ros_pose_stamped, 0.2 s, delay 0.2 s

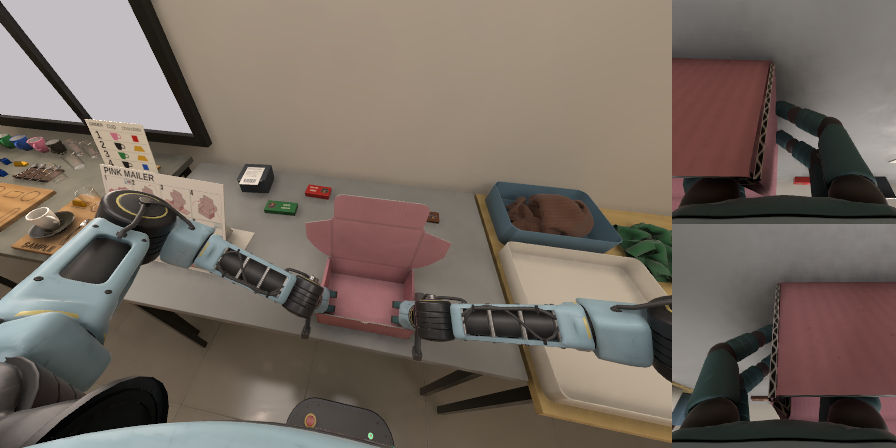R 405 -138 827, 39 0 -92, -1 100 0, 8, tips 18 -12 128, 19 12 128, -19 11 128, -19 -12 128. L 401 119 825, 38 1 -93, -3 100 0, 3, tips 19 -3 125, 19 -23 130, -19 -23 130, -19 -4 126. Base. Camera 131 14 1483, 65 12 -75, 19 -98 0
right_pose: {position: {x: 0.4048, y: -0.1377, z: 0.8274}, orientation: {x: -0.007, y: 0.980, z: 0.001, w: 0.199}}
right_gripper: {position: 0.0076}
right_thumb: {thumb_x: 0.0184, thumb_y: -0.0119, thumb_z: 0.1278}
right_index: {index_x: 0.0186, index_y: 0.0120, index_z: 0.1282}
right_middle: {middle_x: -0.0186, middle_y: 0.0109, middle_z: 0.1276}
right_ring: {ring_x: -0.0186, ring_y: -0.0116, ring_z: 0.1279}
left_pose: {position: {x: 0.4013, y: 0.1194, z: 0.8254}, orientation: {x: -0.012, y: 0.981, z: 0.002, w: 0.194}}
left_gripper: {position: 0.0031}
left_thumb: {thumb_x: 0.0188, thumb_y: -0.0034, thumb_z: 0.1254}
left_index: {index_x: 0.0186, index_y: -0.0227, index_z: 0.1295}
left_middle: {middle_x: -0.0186, middle_y: -0.0231, middle_z: 0.1295}
left_ring: {ring_x: -0.0186, ring_y: -0.0043, ring_z: 0.1258}
base: {forward: 0.0000, left: 0.0000, turn_left: 0.000}

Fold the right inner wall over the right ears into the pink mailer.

right_pose: {position: {x: 0.4048, y: -0.1380, z: 0.8279}, orientation: {x: -0.007, y: 0.980, z: 0.001, w: 0.199}}
right_gripper: {position: 0.0000}
right_thumb: {thumb_x: 0.0184, thumb_y: -0.0043, thumb_z: 0.1245}
right_index: {index_x: 0.0186, index_y: -0.0043, index_z: 0.1195}
right_middle: {middle_x: -0.0186, middle_y: -0.0092, middle_z: 0.1159}
right_ring: {ring_x: -0.0186, ring_y: 0.0054, ring_z: 0.1192}
left_pose: {position: {x: 0.4012, y: 0.1201, z: 0.8253}, orientation: {x: -0.012, y: 0.981, z: 0.005, w: 0.194}}
left_gripper: {position: 0.0000}
left_thumb: {thumb_x: 0.0188, thumb_y: -0.0146, thumb_z: 0.1182}
left_index: {index_x: 0.0186, index_y: 0.0067, index_z: 0.1150}
left_middle: {middle_x: -0.0186, middle_y: 0.0126, middle_z: 0.1097}
left_ring: {ring_x: -0.0186, ring_y: -0.0316, ring_z: 0.1007}
base: {forward: 0.0001, left: 0.0000, turn_left: 0.000}
